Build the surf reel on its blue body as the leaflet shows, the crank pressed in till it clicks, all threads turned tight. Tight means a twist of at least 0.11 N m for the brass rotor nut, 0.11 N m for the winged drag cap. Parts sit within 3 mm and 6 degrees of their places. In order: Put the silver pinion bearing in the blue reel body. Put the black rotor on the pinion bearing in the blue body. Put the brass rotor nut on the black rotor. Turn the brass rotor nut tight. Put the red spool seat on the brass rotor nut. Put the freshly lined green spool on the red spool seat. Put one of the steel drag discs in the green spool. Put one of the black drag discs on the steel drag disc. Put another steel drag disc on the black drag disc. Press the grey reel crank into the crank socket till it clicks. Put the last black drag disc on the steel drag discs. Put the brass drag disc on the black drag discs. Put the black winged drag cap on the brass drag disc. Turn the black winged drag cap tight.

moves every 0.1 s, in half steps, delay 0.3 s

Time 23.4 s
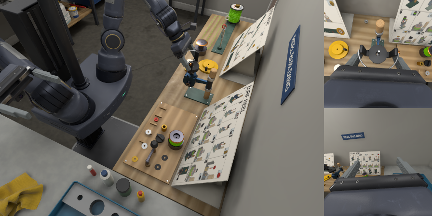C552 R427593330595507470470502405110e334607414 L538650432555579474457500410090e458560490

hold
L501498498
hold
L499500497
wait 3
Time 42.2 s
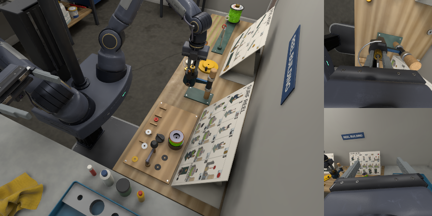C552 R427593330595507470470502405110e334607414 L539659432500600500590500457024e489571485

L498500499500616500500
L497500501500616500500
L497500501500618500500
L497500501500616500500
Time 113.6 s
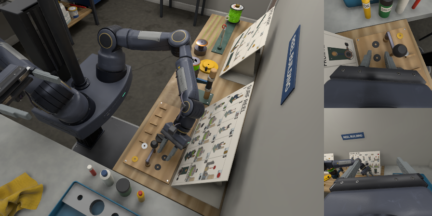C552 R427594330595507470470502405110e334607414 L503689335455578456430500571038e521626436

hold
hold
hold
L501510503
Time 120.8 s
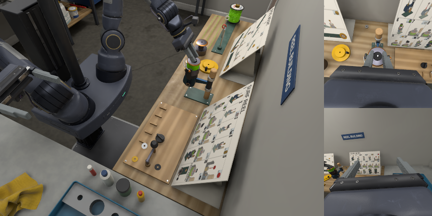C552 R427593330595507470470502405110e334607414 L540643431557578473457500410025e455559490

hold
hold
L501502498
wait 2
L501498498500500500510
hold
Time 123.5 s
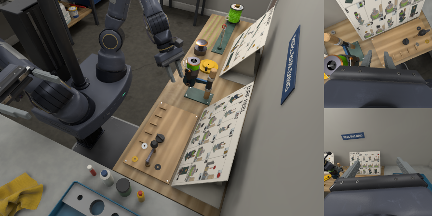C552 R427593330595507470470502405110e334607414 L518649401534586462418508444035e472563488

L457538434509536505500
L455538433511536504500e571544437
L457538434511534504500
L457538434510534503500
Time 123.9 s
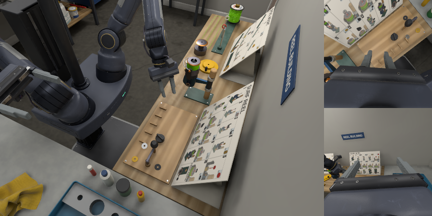C552 R427593330595507470470502405110e334607414 L508657387522589461406509467035e489569479

L456536436510534503500
L454538435510536503500
L457538434509536505500
L457538434509534505500
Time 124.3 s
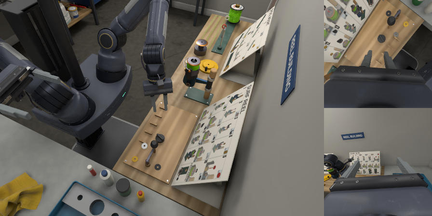C552 R427594330595507470470502405110e334608414 L501664374511593464401507489035e502579464

L458536437509534505500
L458534441510534503500
L467526453508526502500
L476518465503518502500
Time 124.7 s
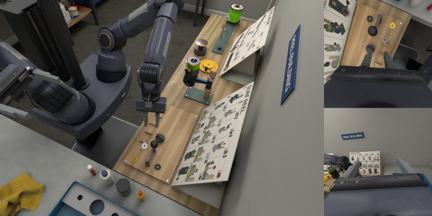C552 R427594330595507470470502405110e334607414 L490673358498595470402504518035e509589447

L487510483502510501500
hold
hold
hold
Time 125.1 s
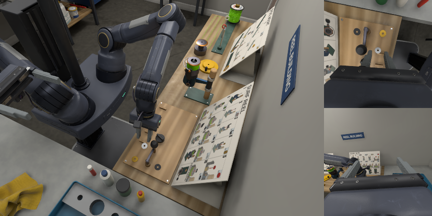C552 R427594330595507470470502405110e334607414 L483679348491597477407500537035e510598433

hold
hold
L501498503
hold
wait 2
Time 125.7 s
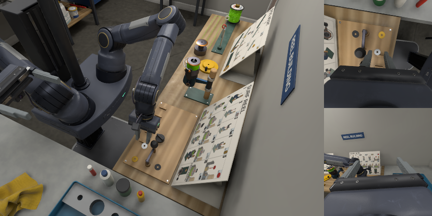C552 R427594330595507470470502405110e334608414 L482680347490597477408500539035e510599432

L500518500
L500538500
L499554502503502499500
L499558502
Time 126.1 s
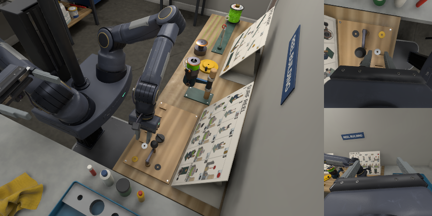C552 R427594330595507470470502405110e334608414 L483680347490597477408500539035e510599432

L499552502
L501538503
L501518503
L499504502
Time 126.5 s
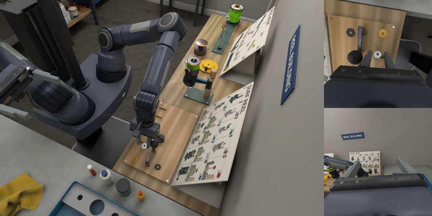C552 R427594330595507470470502405110e334608414 L483691347490597479408500540035e511604429

hold
L499500502500500500487
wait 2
L500498500
hold
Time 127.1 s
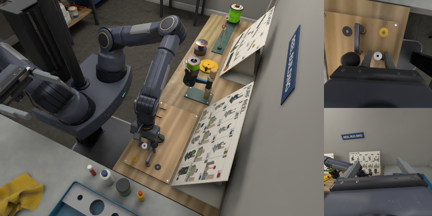C552 R427594330595507470470502405110e334608414 L483695347490597479408500540035e512606428

hold
hold
L499498502500500500495
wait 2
L506476510498496499500
L513452521497490498500
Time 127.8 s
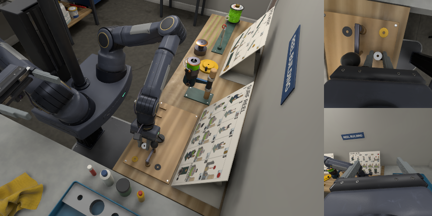C552 R427594330595507470470502405110e334608414 L483695347490597479408500540026e512606427

L527442541495480497500
L539446557493470496500
L544450564490466497500
L546448568490464497500
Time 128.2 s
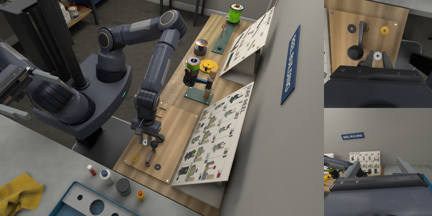C552 R427594330595507470470502405110e334608414 L484690349492597477407501537026e511603431

L546448568492464498500
L546448568492464498500
L546448568490464497500
L546448568491464495500
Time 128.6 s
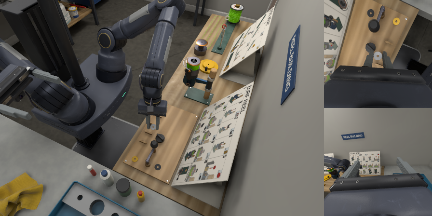C552 R427594330595507471470502405110e334608414 L493679362500595470401505514026e510590448

L546448565491466495500
L546450565490466497500
L546448568490464497500
L545448570492464498500
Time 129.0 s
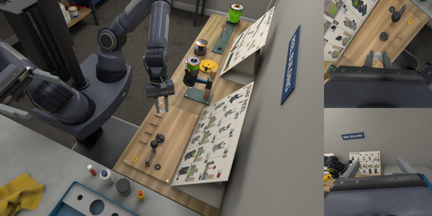C552 R427594330595507471470502405110e334608414 L504667377513593465402507484026e502579466

L546448568491466495500
L548448569491464495500
L546450568490464497500
L545450567492466498500
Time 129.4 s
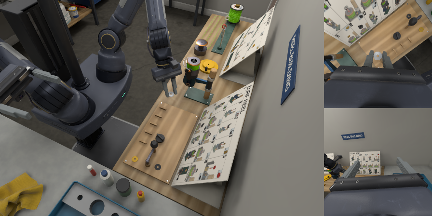C552 R427594330595507470470502405110e334608414 L514656392524590463409507459026e489570481

L546450568491466495500
L549452572491464495500
L549462572490464497500
L549472574490464497500
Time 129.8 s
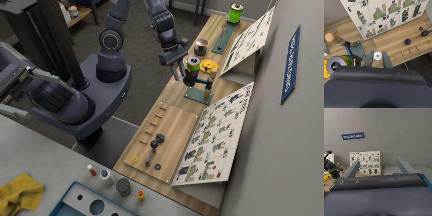C552 R427593330595507470470502405110e334608414 L523646406536587465423506437026e472564489

L550484577490466497500
L546496573493468496500
L535508552495474497500
L520516530497480498500
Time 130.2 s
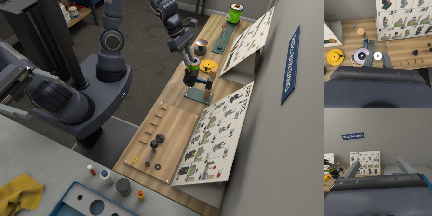C552 R427593330595507470470502405110e334608414 L534638421546583469442503419026e457560490

L507514511498490499500
L502506504
hold
hold
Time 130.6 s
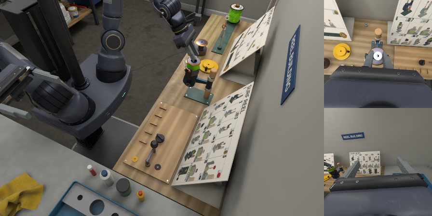C552 R427593330595507470470502405110e334608414 L540640431553581475457500410026e454559490

hold
hold
hold
L499500497
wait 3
L500500500
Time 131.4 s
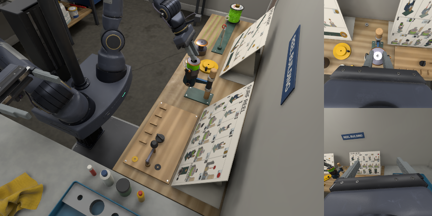C552 R427593330595507470470502405110e334608414 L540641431553581475457500410026e454559490

L500502500
L500506500
L500510500
L500512500
L500510500
L501506498
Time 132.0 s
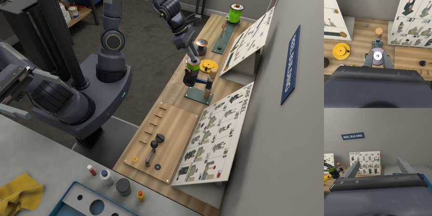C552 R427593330595507470470502405110e334608414 L540641431553581475457500410026e455559490

hold
hold
hold
L500498500500500500510
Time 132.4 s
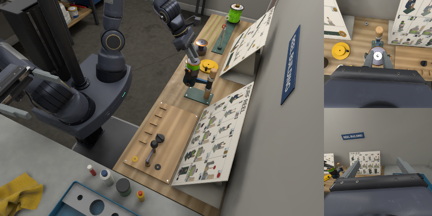C552 R427593330595507470470502405110e334608414 L540644431553581475457500410026e456560490

L500498500500500500509
hold
L500500500
hold
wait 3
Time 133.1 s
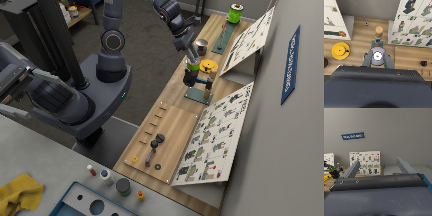C552 R427593330595507470470502405110e334608414 L540643431553581475457500410036e456560490

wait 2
R516512488504492505460
R534526478508484509460
R553540468512476516460
R562548464512472519460
R570558466512470523460
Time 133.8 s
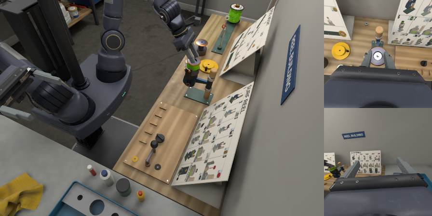C552 R428594330596508472472503404110e333606411 L540643431553581475457500410035e456560490

R571564472509472524460
R571568481507472525461e541432372
R571572488506472526500e557436376
R569574496503472527500
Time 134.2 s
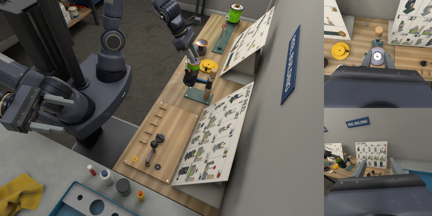C552 R442606322597525496493509401062e332590386 L540643431553581475457500410035e456560490

R566578501498472527500
R562580505496474528500
R557580510493474528500
R552580514491474527500
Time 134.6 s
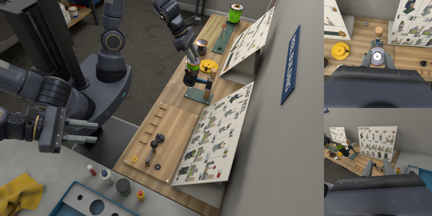C552 R457621320589542516512513402030e344576360 L540643431553581475457500410035e456559490

R547576515490474526500
R539574516487474527500
R535574515485474526500
R530570515483474525500
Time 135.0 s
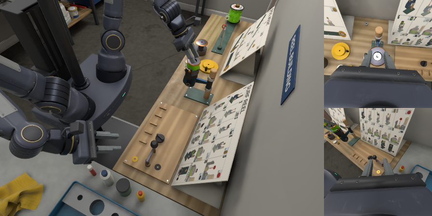C552 R469638322575560530528512405030e368564346 L540644431553581475457500410035e456559490

R526566515483474522500
R522560515481474521500
R517556514479474520500
R515550513479472520500
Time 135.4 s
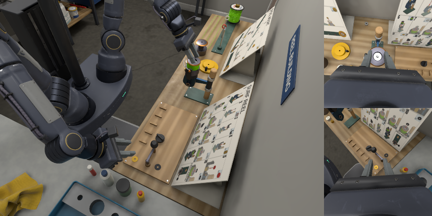C552 R477653325556575535544509411030e399558346 L540644431553581475457500410035e456559490

R516546509479474520500e577512523
R514544508477474519500e574514528
R510538506477474517500
R510534506477472517500
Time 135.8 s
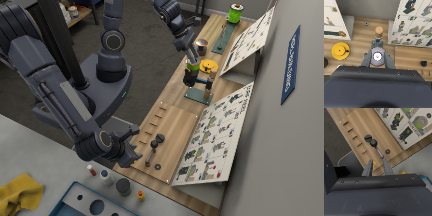C552 R481665327536587532560505420030e418559349 L540644431553581475457500410035e456559490

R511532504477472517500
R511528504477474517500
R512524502476474514500
R512520500477474512500
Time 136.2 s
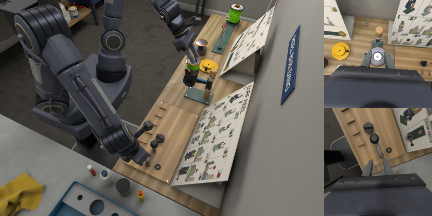C552 R483672328521595524572501431030e432562354 L540644431553581475457500410035e456559490

R512516500479474513500
R509512501482478511500
R506510501486484508500
R501504498491492504500
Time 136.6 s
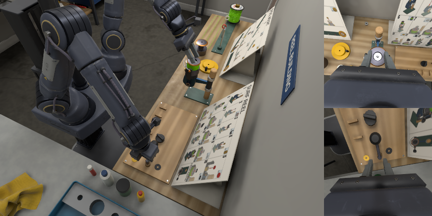C552 R486678329505599508586500448030e441565362 L540644431553581475457500410035e456559490

hold
hold
hold
hold
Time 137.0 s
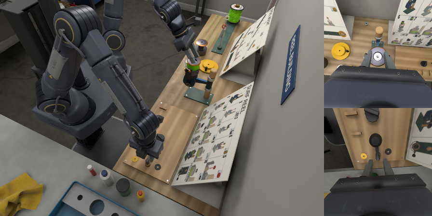C552 R488680329500600500590500457030e446568368 L540644431553581475457500410035e456559490

hold
hold
R497498501
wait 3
R498514499
R498528496500498500500
R498532496
R498524499
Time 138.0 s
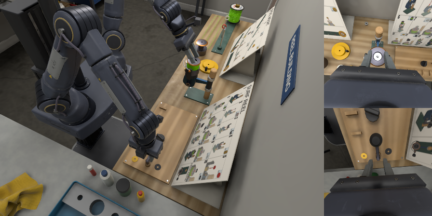C552 R488680329500600500590500457030e446567368 L540644431553581475457500410035e456559490

R497514501
hold
hold
R498498499501500498470
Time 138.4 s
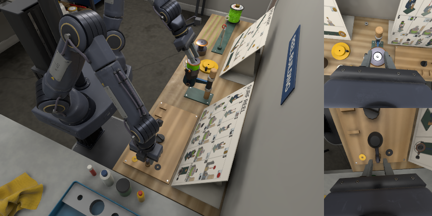C552 R488685328499600500591500458030e450570366 L540644431553581475457500410035e456559490

hold
R497500501500500500500
R499500502
hold
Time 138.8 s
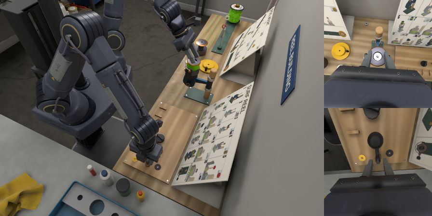C552 R487686328500600500591500458030e450570366 L540644431553581475457500410035e456559490

hold
hold
hold
R498468499
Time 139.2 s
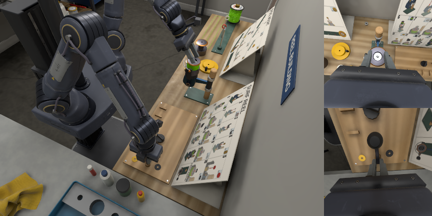C552 R488687328500600500591500458009e450570366 L540644431553581475457500410035e456559490

R498436499
R499408502
R497392501
R497384501
R498388499
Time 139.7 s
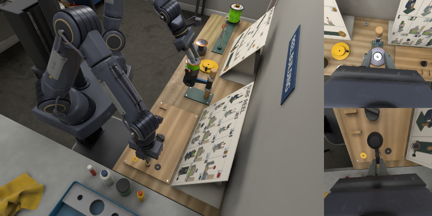C552 R488678328500600500591500458009e446568367 L540644431553581475457500410035e456559490

R498412499
R498434499
R497464501
hold
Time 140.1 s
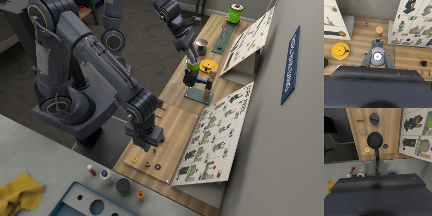C552 R488655328500600500591500458009e433561370 L540644431553581475457500410035e456559490

hold
R500500500
R498498496500502500500e506502506 L494496499500500500503
R491488483500508500500 L482484495
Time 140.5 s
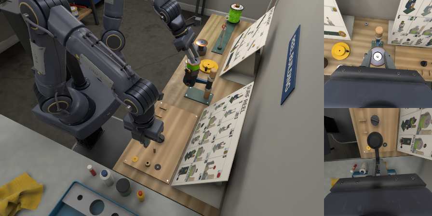C552 R487649328500600500591500458009e429559370 L540644431553581475457500410035e456559490

R480474466501516498500 L471472483498502499500
R470462444501524498500 L463478451499506497500
R465454432500528500500 L459494419501508498500
R466452427499530502500 L463514403500510500500
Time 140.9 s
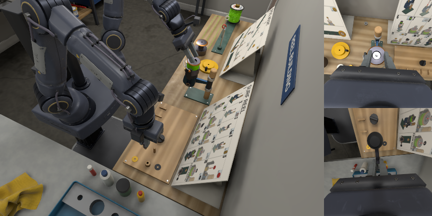C552 R487647326500600500589500454009e429559370 L539642430553581475457500410035e455559490

R464450426500532500500 L464526401498510499500e603526501
R463452428500532500500 L463538403498510499500
R464452431500530500500 L463546403498510499500
R472462445500524500500 L466550402498510499500
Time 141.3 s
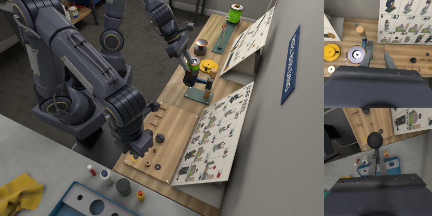C552 R481639314500600500579500439009e427558366 L532641416552581472452500412038e460560490

R480474463500516500500 L466548407497510498500
R488486481500508500500 L464550406497510498500
R494494494 L466550407498510499500
L466550407498510499500
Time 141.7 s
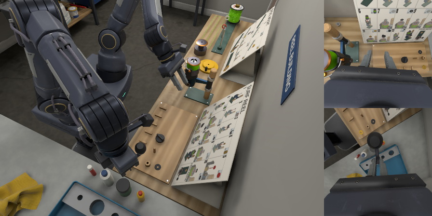C552 R474630299500600500564500423009e427559361 L524652393550580467445500417038e484567483

L466550407499510497500e554550402
L465548408499510497500e545552401
L466550407498510499500
L464550406498512499500
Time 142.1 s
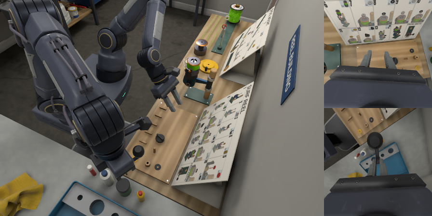C552 R473628297500600500562500422009e427559360 L517663373548579463439500421038e499575464

L465548408498512499500
L467548409498510499500
L466548407497510498500
L467548409497510498500
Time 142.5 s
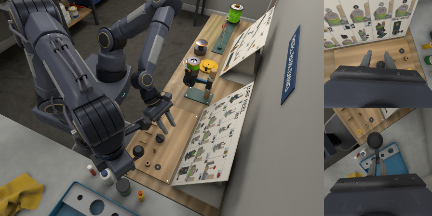C552 R473629297500600500562500422009e427559360 L510673353546579459433500426038e506586443

L468546415498510499500
L475536431498508499500
L482524451498506499500
L491510476
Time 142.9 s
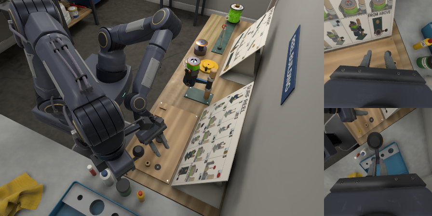C552 R473629297500600500562500422009e427559360 L503684333544578455428500431038e505597424

L497502494
hold
hold
hold
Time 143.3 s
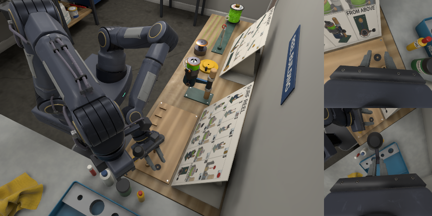C552 R473629297500600501562500422009e427559360 L499689324543577453426500433038e502604414

hold
R500498504 L498498503
R501496505 L499496506
L500496504
hold
R498498503
hold
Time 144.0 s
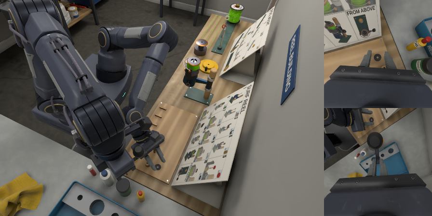C552 R473629297500600501562500422009e427559360 L499689325542577453426500433038e502604414

L499506502
L497520501e506520494
L496530502
L496530502
L499518502
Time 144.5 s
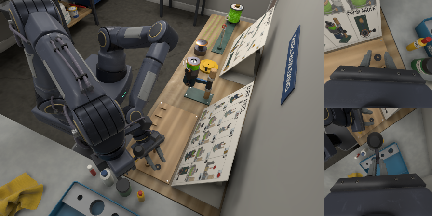C552 R473628297500600501562500422009e427559360 L500689325542577453426500433038e502604414

L499508502
hold
hold
L499500502500500500484
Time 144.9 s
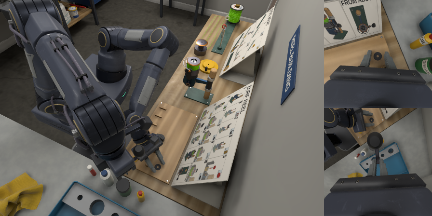C552 R473628297500600501562500422009e427559360 L499695324542577453426500433038e502608412

hold
hold
hold
hold
hold
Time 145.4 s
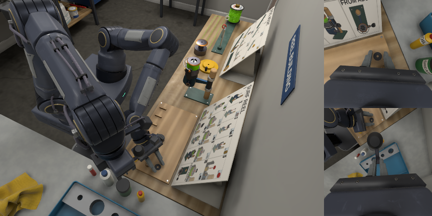C552 R473628297500600501562500422009e427559360 L499695324543577453426500433033e503608412

L501500503500500500496
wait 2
L504476514
L510452531500498500500
L520438558500494500500
L529440581500490500500
L536442594500490500500
